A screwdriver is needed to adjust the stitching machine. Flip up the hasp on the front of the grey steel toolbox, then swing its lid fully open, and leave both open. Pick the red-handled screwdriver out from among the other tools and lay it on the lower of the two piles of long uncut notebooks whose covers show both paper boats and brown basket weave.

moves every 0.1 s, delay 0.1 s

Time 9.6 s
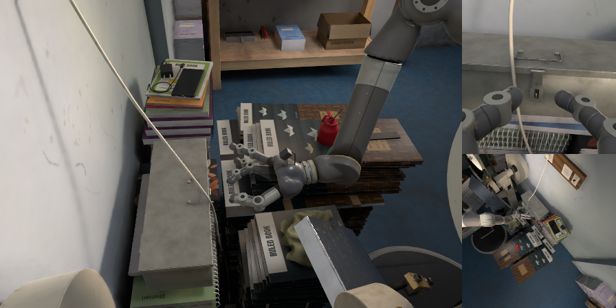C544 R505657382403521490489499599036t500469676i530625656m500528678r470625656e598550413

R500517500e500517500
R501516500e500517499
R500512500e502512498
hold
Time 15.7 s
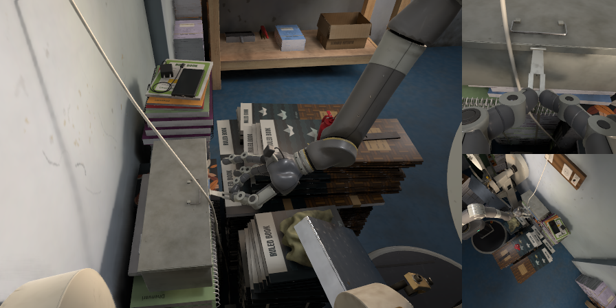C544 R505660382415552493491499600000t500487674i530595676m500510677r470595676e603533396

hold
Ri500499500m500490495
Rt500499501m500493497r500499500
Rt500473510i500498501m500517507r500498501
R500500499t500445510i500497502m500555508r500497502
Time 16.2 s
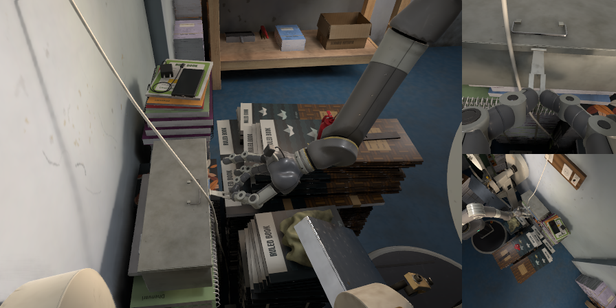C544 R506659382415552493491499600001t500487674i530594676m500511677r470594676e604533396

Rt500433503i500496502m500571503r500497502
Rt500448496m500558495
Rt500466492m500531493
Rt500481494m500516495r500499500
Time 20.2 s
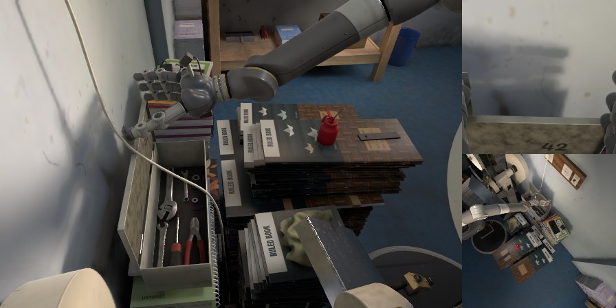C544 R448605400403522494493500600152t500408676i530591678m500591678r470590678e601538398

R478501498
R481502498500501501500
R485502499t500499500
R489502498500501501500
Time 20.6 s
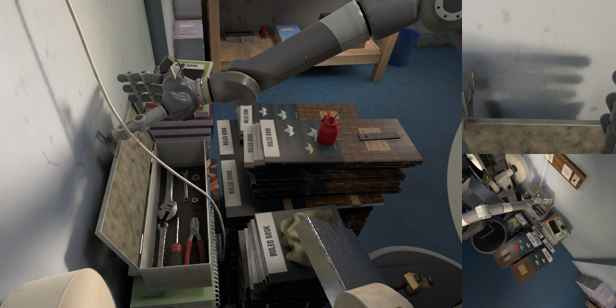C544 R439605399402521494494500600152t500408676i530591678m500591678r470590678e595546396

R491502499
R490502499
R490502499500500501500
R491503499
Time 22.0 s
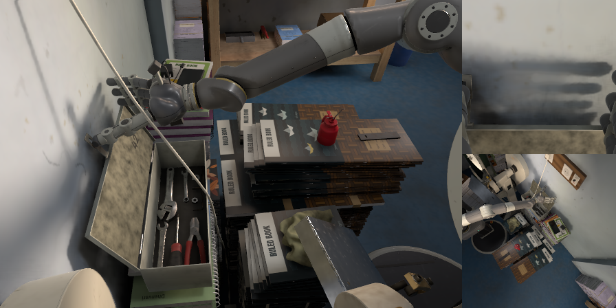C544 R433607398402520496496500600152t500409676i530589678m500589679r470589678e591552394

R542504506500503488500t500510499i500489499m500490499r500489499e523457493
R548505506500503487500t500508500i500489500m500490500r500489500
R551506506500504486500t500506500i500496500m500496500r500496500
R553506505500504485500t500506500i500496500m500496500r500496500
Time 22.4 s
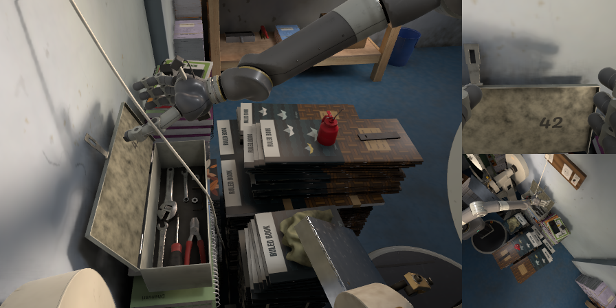C544 R451609401406535500500500600128t500422676i530573678m500574678r470573678e600535391

R552507501500503484500t500496500i500499500m500499500r500499500
R550507491500502483500t500501501i500495500m500496500r500495500
R546507480499502482500t500503499i500498500m500498500r500499500
R538506466499501482500t500504499i500500499m500501500
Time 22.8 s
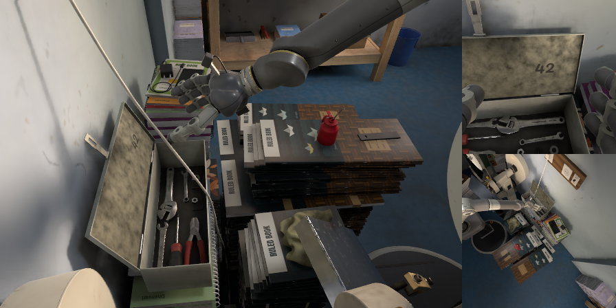C544 R474613401416555505505500600124t500423677i530570678m500571678r470569678e613519388

R529506456500499483500t500506500i500498500m500498500r500497500
R519506451500499484500t500502500i500501500m500499500r500501500
R513505448500499486500t500504500i500498500m500498500r500498500e497496481
R510505446500498487500t500500499i500501500r500501500e494500484
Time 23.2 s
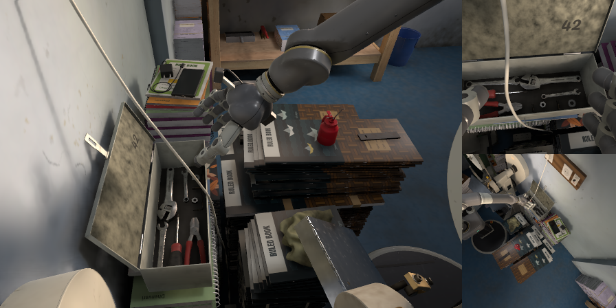C544 R488615384432573504506500600116t500429676i530568678m500569678r470567678e618512378

R508506448499498487500r500501500e491503484
R502512450499497487500
R495518457500496487500t500499500
R487526469500496488500
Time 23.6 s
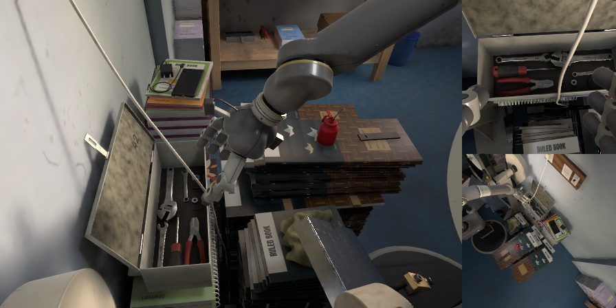C544 R491619361447585502502499600115t500430676i530568678m500568678r470568678e614513371

R480530480500496490500
R475533490500496492500
R474533495500497493500
R474532498500497494500
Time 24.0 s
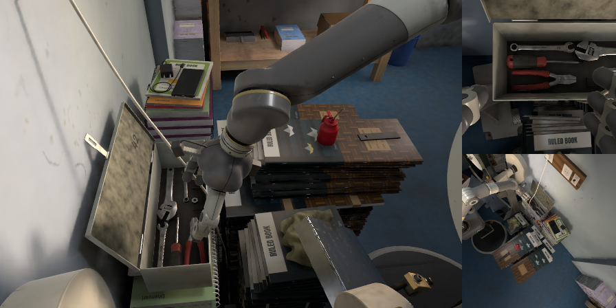C544 R483632351461592499496499600116t500429676i530568678m500568678r470568678e599528369

R475529499500496495500
R481523500500497496500
R488515499500499498500
R495506499
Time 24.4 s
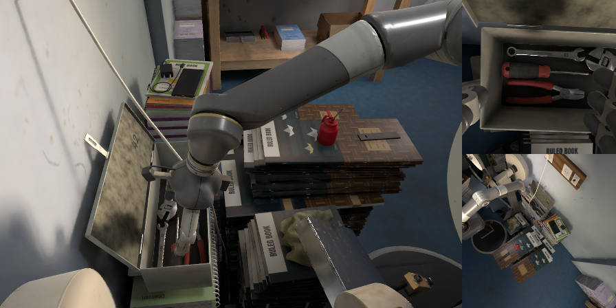C544 R473645350470595498491500600116t500429676i530568678m500568678r470568678e586547367

R499501500
hold
R500500500500500500500
hold
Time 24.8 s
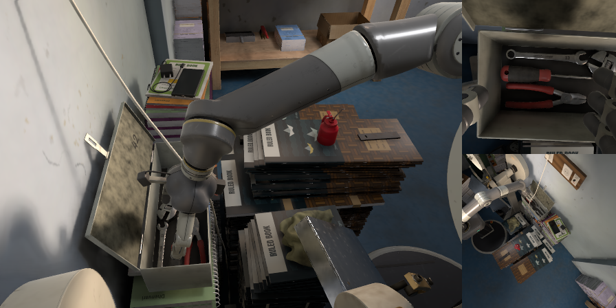C544 R472647350471596498491500600116t500429676i530568678m500568678r470568678e585550367

hold
R493505505501497499500
R486512509502495498500
R485521510502495498500
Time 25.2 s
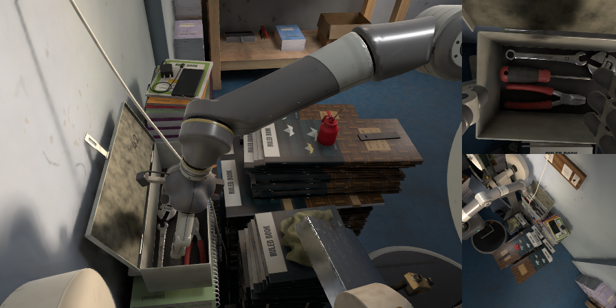C544 R470648351471596498489499599116t500429676i530568678m500568678r470568678e583552366

R487526508502495499500
R492530505
R497532502
R500527501
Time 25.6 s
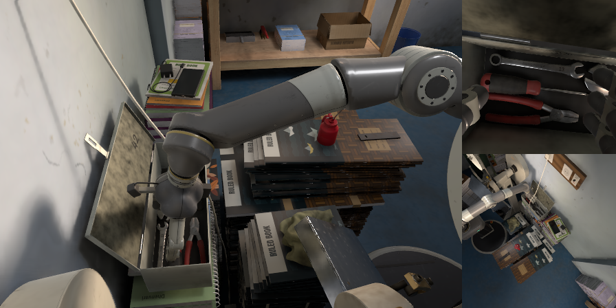C544 R465657354474597498483497598116t500429676i530568678m500568678r470568678e578568365

R500520500
R500516500
R500511500501500500500
R500507503503500500500
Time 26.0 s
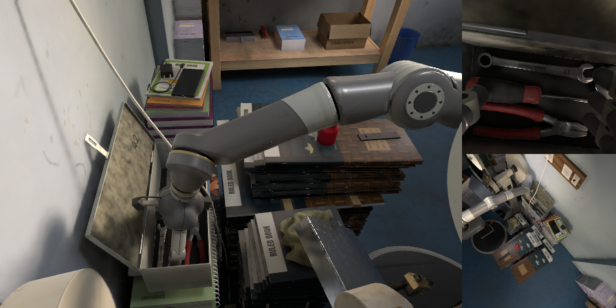C544 R465668354474596498483497598116t500429676i530568678m500568678r470568678e577573365

R500503506505500500500
R500500510507500500500
R499498514510500500500t500504501
R499497517511500501500t500506501
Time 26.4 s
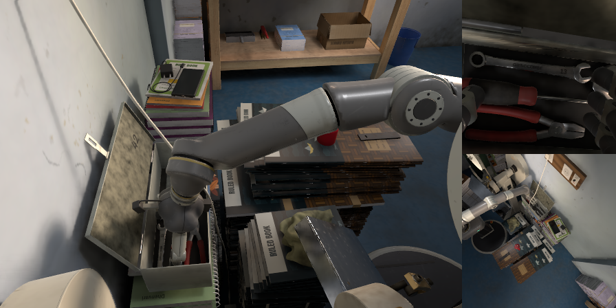C544 R465670356474596504483492598120t500425675i530568678m500568678r470568678e577574363

R499497517511500501500t500508502
R499497516511500500500t500509502
R499497513510500500500t500510502
R500496505504500500500
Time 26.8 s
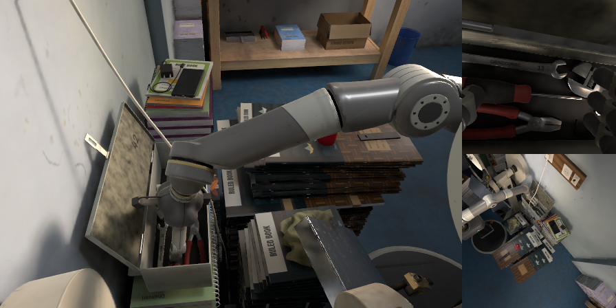C544 R464667362473595516483479596120t500425675i530568678m500568678r470568678e577573360

R501496495496500500500t500509501
R502500485490500500500
R502505478487500500500t500499500
R502507480488500499500t500496500
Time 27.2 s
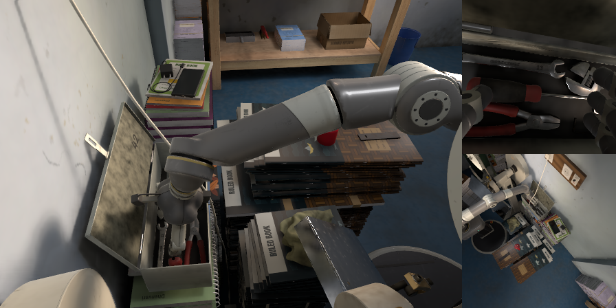C544 R464666361473596511483484597111t500434677i530568678m500568678r470568678e577572361

R501504486492500500500t500495499
R501501494496500500500
hold
hold
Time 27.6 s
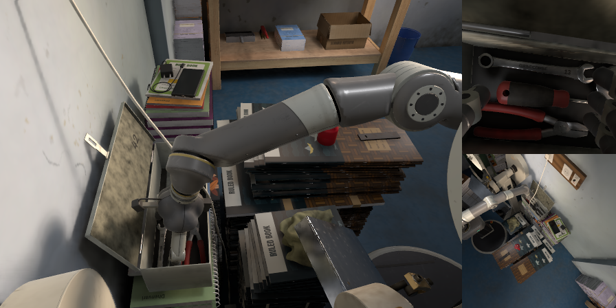C544 R465669354474597499483496598115t500430676i530568678m500568678r470568678e577573364

R500506500
R500512500499500499500
R500515500499500498500
R499513500500500498500
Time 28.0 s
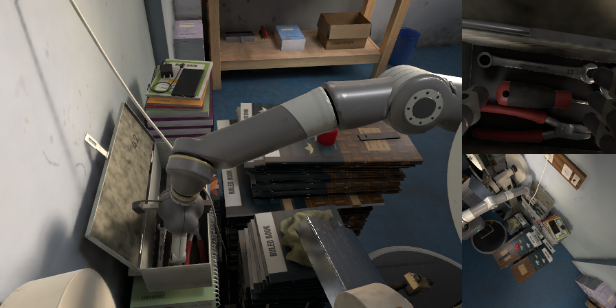C544 R465670354474597499483497598116t500429676i530568678m500568678r470568678e577576364

R500511500500500498500
R500510500500500498500
R500506500
hold
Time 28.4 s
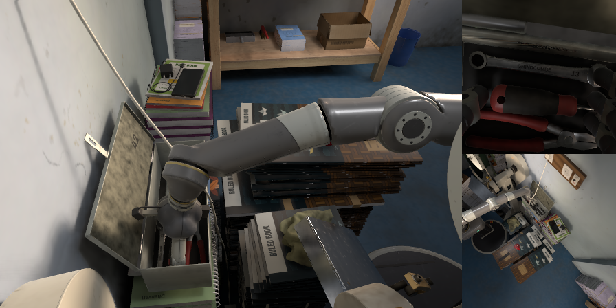C544 R465677354478598498483498598116t500429676i530568678m500568678r470568678e576585361

R501502500
Rt500505500i500495500m500497500r500495500
Rt500513500i500488500m500489500r500488500
Ri500488500m500489500r500487500
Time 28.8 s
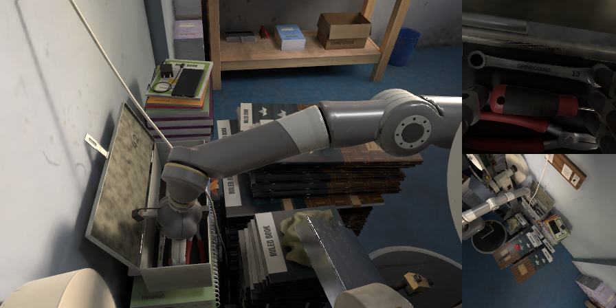C544 R465677354478598499483497598114t500430676i530568678m500568678r470568678e576585361

Rt500499500i500488500m500489499r500487500
Ri500500501m500501500r500499501
Rt500500501i500500501m500499500r500500501
Rt500509501i500499500m500498501r500497501
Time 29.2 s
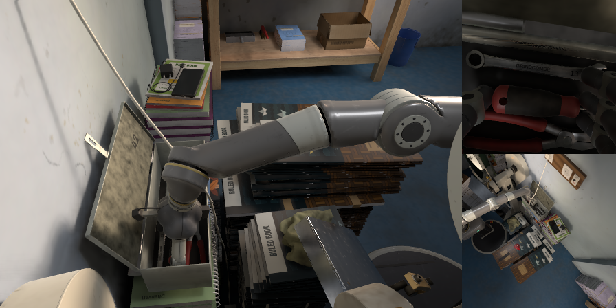C544 R465677354478598499483497598100t500435676i530555678m500558678r470559677e576585361

Rt500517500i500491499m500491500r500491500
hold
Rt500513499i500492499m500489499r500489500
Rt500512499i500495500m500487499r500490500
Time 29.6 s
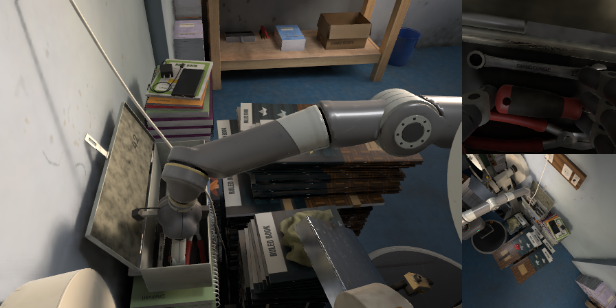C544 R465677354478598499483497598093t500442676i530550678m500558678r470557678e576585361

R500500500500500500500i500496500m500487499r500489500
Rt500512499m500487500
Rm500488500
hold
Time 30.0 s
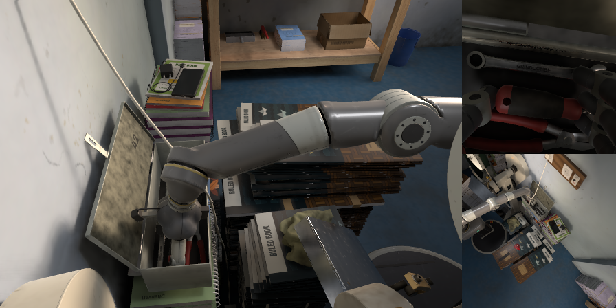C544 R465677354478598500482496598091t500442676i530545678m500556678r470556678e576585361

hold
R500494500499500500500
R500488500498500500500
R500480500
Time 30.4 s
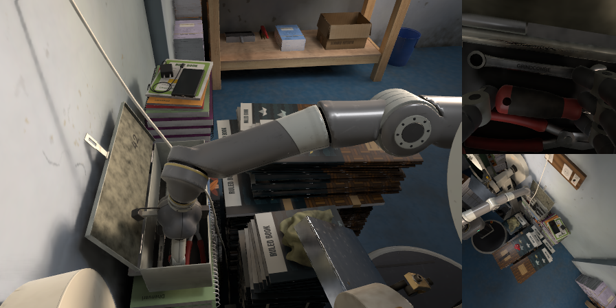C544 R465676354478598499483497598091t500442676i530545678m500556678r470556678e576585361

R501474499
R502467498
R501462497
R501460491500496502500
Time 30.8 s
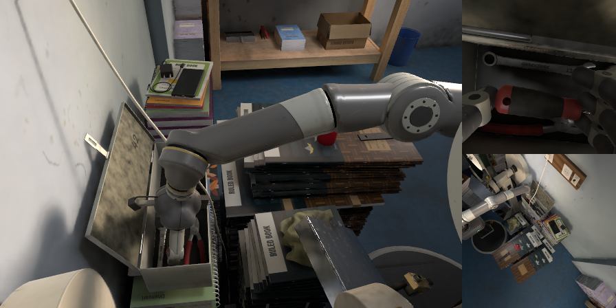C544 R465665353478597498483498598091t500442676i530545678m500556678r470556678e577576362

R500462484501492503500
R501465477502488505500
R504471471501485506500
R511478469500484505500
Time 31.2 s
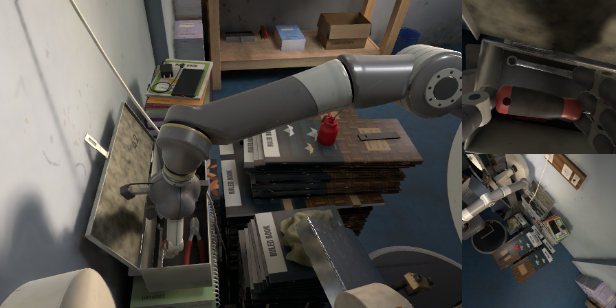C544 R465649347473596496471496596091t500442676i530545678m500556678r470556678e580562361

R518485469500483504500
R523490469499483503500
R524492472499484502500
R519494478499488502500
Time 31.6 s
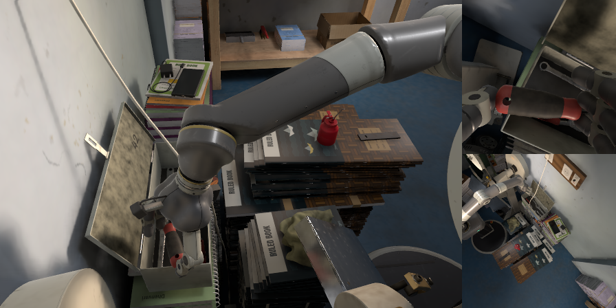C544 R472641333468594489448493585091t500442676i530545678m500556678r470556678e585547363

R512497485499492501500
R506499493
hold
hold
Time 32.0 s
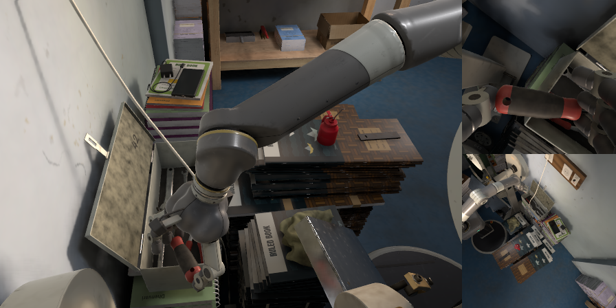C544 R477640325468593484438492578091t500442676i530545678m500556678r470556678e588542365

hold
R510498501e505492508
R521497502e512482511
R533495503499501501500
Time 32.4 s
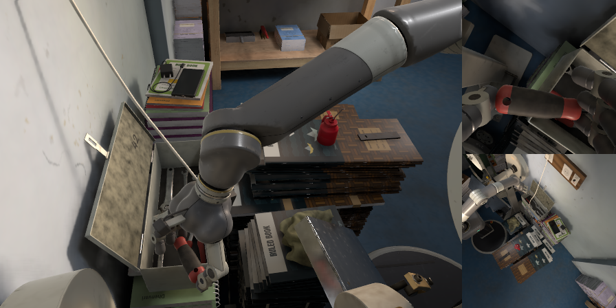C544 R479640325469594484438493578091t500442676i530545678m500556678r470556678e589541366

R542494503499502501500
R549493504500502501500
R553494504500502501500
R554494504499502500500
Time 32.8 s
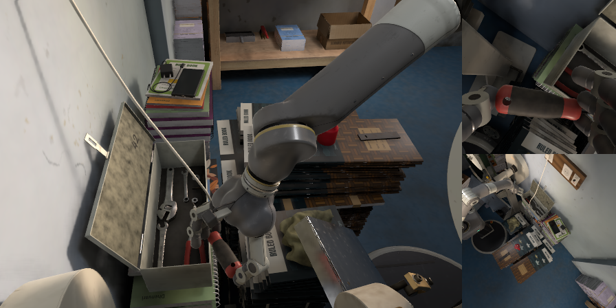C544 R500637327466592484440492580091t500442676i530545678m500556678r470556678e601526370

R553494507499503500500
R547494518500507500500
R539495530500511500500
R527496542500514500500
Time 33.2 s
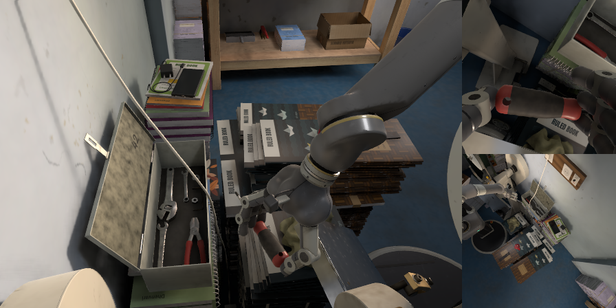C544 R522634333463592486447491585091t500442676i530545678m500556678r470556678e618511370

R518497549500516500500
R514497551500517500500
R513497551500517500500
R514497552500517500500
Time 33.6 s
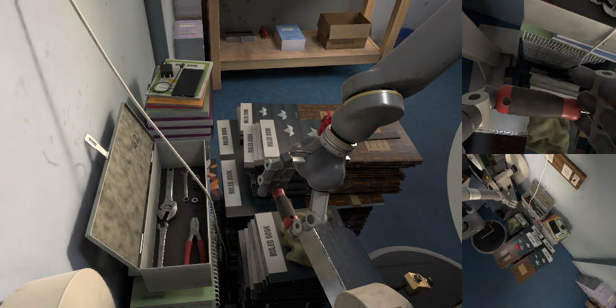C544 R530633355459591495470492595091t500442676i530545678m500556678r470556678e629504370

R514497552501517501500
R513497552501517501500
R512497551500517501500
R511498552500516501500
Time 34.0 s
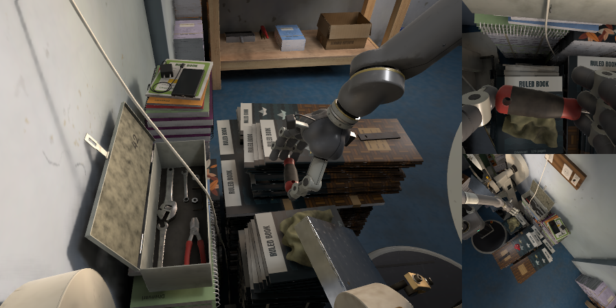C544 R536632378458591506496492600091t500442676i530545678m500556678r470556678e636501371

R509498553501516500500
R506498553501517500500
R503498552501516500500
R501498553501515501500e493505509
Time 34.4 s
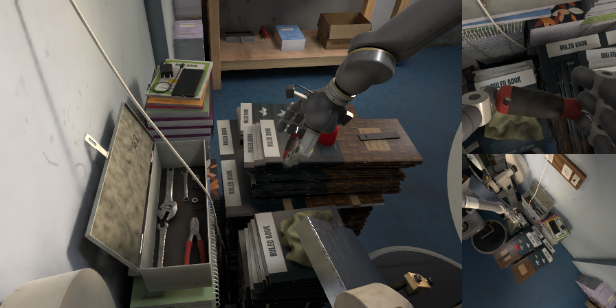C544 R540632402460590516521492597091t500442676i530545678m500556678r470556678e637501373

R499499554501516501500e491506511
R497500554501516500500
R495499553501515500500
R496500553501515500500
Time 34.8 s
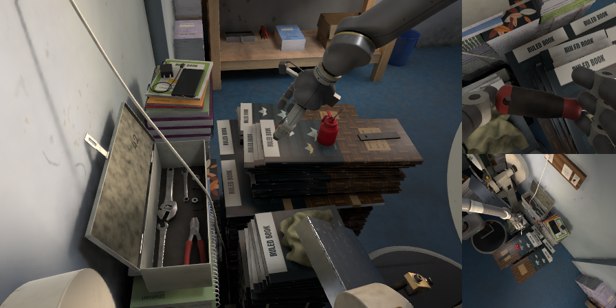C544 R539631426465590525544492590091t500442676i530545678m500556678r470556678e633504378

R498501553501515500500
R499503552501514500500
R501505552501514500500
R505507553501514500500
